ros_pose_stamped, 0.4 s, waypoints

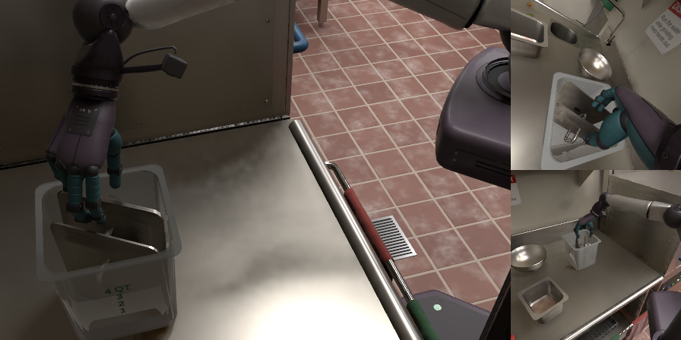R 499 515 196, 0 0 -100, -25 97 0, 52, tips 15 13 125, 24 80 125, 6 80 125, -10 41 64, -22 40 57. Camera 36 931 784, 36 -65 -68, -87 -48 0
pose: {position: {x: 0.4990, y: 0.5153, z: 0.1960}, orientation: {x: 0.127, y: -0.992, z: 0.002, w: 0.001}}
gripper: {position: 0.0521}
thumb: {thumb_x: 0.0148, thumb_y: 0.0129, thumb_z: 0.1247}
index: {index_x: 0.0240, index_y: 0.0801, index_z: 0.1252}
middle: {middle_x: 0.0058, middle_y: 0.0797, middle_z: 0.1254}
ring: {ring_x: -0.0102, ring_y: 0.0407, ring_z: 0.0638}
little: {little_x: -0.0219, little_y: 0.0399, little_z: 0.0568}

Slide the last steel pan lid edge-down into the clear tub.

pose: {position: {x: 0.4990, y: 0.5147, z: 0.2060}, orientation: {x: 0.127, y: -0.992, z: 0.002, w: 0.001}}
gripper: {position: 0.0518}
thumb: {thumb_x: 0.0149, thumb_y: 0.0128, thumb_z: 0.1247}
index: {index_x: 0.0241, index_y: 0.0804, index_z: 0.1251}
middle: {middle_x: 0.0058, middle_y: 0.0799, middle_z: 0.1255}
ring: {ring_x: -0.0102, ring_y: 0.0407, ring_z: 0.0655}
little: {little_x: -0.0210, little_y: 0.0399, little_z: 0.0586}
